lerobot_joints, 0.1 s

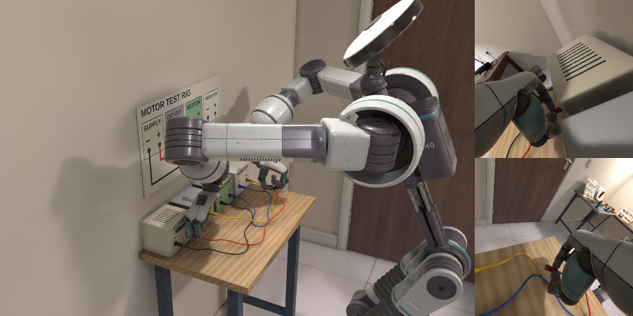R joints 115 40 -117 113 -78 95 36, 507 -206 58, 0 0 -100, -82 -57 0, 0, tips 24 45 133, 27 70 135, 9 55 79. L joints 119 31 -125 107 -101 94 -5, 621 199 33, 1 0 -100, 12 -99 0, 0, tips 24 -45 133, 27 -71 135, 9 -55 79. Torso joints 463. Base. Camera -127 1365 931, 42 -82 -40, -89 -45 0
{"right_j1.pos": 115.3, "right_j2.pos": 40.3, "right_j3.pos": -117.2, "right_j4.pos": 112.8, "right_j5.pos": -78.0, "right_j6.pos": 94.8, "right_j7.pos": 35.7, "right_grip.pos": 0, "right_thumb_x.pos": 23.7, "right_thumb_y.pos": 44.9, "right_thumb_z.pos": 132.8, "right_index_x.pos": 27.4, "right_index_y.pos": 70.4, "right_index_z.pos": 134.5, "right_middle_x.pos": 8.8, "right_middle_y.pos": 55.0, "right_middle_z.pos": 79.3, "left_j1.pos": 119.2, "left_j2.pos": 30.7, "left_j3.pos": -125.4, "left_j4.pos": 106.6, "left_j5.pos": -100.6, "left_j6.pos": 94.2, "left_j7.pos": -5.1, "left_grip.pos": 0, "left_thumb_x.pos": 24.4, "left_thumb_y.pos": -45.5, "left_thumb_z.pos": 132.8, "left_index_x.pos": 27.4, "left_index_y.pos": -71.2, "left_index_z.pos": 134.7, "left_middle_x.pos": 8.8, "left_middle_y.pos": -55.3, "left_middle_z.pos": 78.9, "t1.pos": 462.5, "forward.pos": 0.0, "left.pos": 0.0, "turn_left.pos": 0.0}

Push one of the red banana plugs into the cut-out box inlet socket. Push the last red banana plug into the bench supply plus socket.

{"right_j1.pos": 115.3, "right_j2.pos": 40.3, "right_j3.pos": -117.2, "right_j4.pos": 112.8, "right_j5.pos": -78.0, "right_j6.pos": 94.8, "right_j7.pos": 35.7, "right_grip.pos": 0, "right_thumb_x.pos": 25.0, "right_thumb_y.pos": 52.1, "right_thumb_z.pos": 129.4, "right_index_x.pos": 28.6, "right_index_y.pos": 64.2, "right_index_z.pos": 131.4, "right_middle_x.pos": 8.8, "right_middle_y.pos": 54.5, "right_middle_z.pos": 79.5, "left_j1.pos": 119.2, "left_j2.pos": 30.5, "left_j3.pos": -125.3, "left_j4.pos": 105.8, "left_j5.pos": -100.7, "left_j6.pos": 94.1, "left_j7.pos": -5.7, "left_grip.pos": 0, "left_thumb_x.pos": 25.5, "left_thumb_y.pos": -51.6, "left_thumb_z.pos": 130.0, "left_index_x.pos": 28.5, "left_index_y.pos": -64.4, "left_index_z.pos": 131.5, "left_middle_x.pos": 8.8, "left_middle_y.pos": -54.8, "left_middle_z.pos": 79.6, "t1.pos": 462.5, "forward.pos": -0.1, "left.pos": 0.0, "turn_left.pos": 0.0}
